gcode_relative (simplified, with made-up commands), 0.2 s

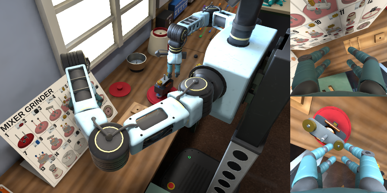R 319 -94 134, 0 0 -100, 55 -83 0, 24, tips 18 -21 130, 19 20 131, -19 14 129, -19 -14 130. L 426 358 200, -1 0 -100, -23 -97 0, 43, tips 19 30 131, 19 -30 131, -19 -29 131, -19 30 131. Base. Camera -69 674 815, 42 -57 -70, -81 -58 0

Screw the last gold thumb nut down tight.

T1 G91 G1 X6.3 Y-3.6 Z-0.7 A0.0 B0.0 C24.2 S28.9
T1 M100 (thumb) 0.0 1.8 -0.1
T1 M100 (middle) 0.0 1.5 0.2
T1 M100 (ring) 0.0 -1.5 0.2
T2 G91 G1 X0.0 Y0.0 Z0.0 A0.0 B0.0 C0.0 S43.2
